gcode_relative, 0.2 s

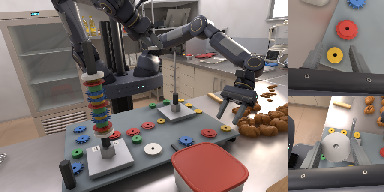R 442 40 1147, -18 68 -71, 97 25 0, 53. L 674 208 880, 18 -68 -71, -97 -25 0, 50. Base. Camera 1092 -259 1213, -88 32 -36, 37 92 -8

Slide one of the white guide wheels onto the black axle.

T1 G91 G1 X11.7 Y34.0 Z11.9 A-0.1 B-0.2 C-2.6 S44.0
T2 G91 G1 X-0.1 Y0.1 Z-1.0 A-0.1 B0.2 C0.1 S49.6
